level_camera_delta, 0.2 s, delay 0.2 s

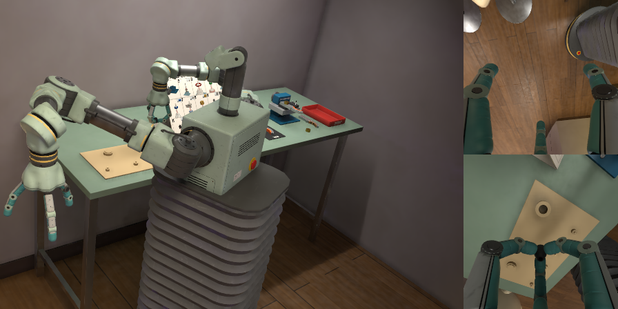R -175 865 1917, 0 100 0, 64 0 -77, 13, tips 0 -15 131, 12 7 132, -13 7 132. L -327 730 979, 0 100 0, 47 0 88, 142, tips 0 82 147, 71 -41 147, -71 -41 147. Base. Camera 987, 8 45 89, 98 -18 0

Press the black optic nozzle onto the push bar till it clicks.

R592456556500500499487t500509495i487493491m513493491 L500500500 B500500500
